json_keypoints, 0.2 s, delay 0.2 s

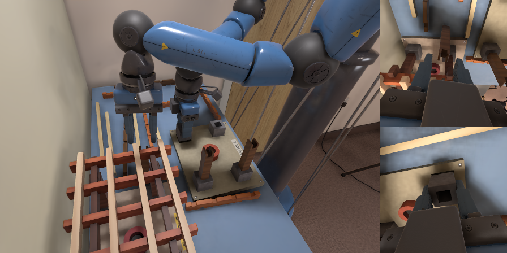R 345 -21 818, 1 0 -100, 0 -100 0, 43. L 487 96 930, 4 19 -98, -99 17 0, 40. Base. Camera 515 464 1299, -27 -69 -68, -95 30 8
{"right": {"points": [343.9, -20.5, 938.3, 345.3, 10.9, 818.3, 345.2, -52.0, 818.3]}, "left": {"points": [482.6, 73.0, 1047.4, 457.4, 101.2, 929.7, 516.2, 91.1, 929.8]}, "base": [0.0, 0.0, 0.000]}

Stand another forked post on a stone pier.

{"right": {"points": [343.8, -21.4, 935.1, 345.3, 4.5, 815.0, 345.1, -47.5, 815.1]}, "left": {"points": [482.4, 73.2, 1047.4, 457.1, 101.3, 929.7, 515.9, 91.3, 929.8]}}
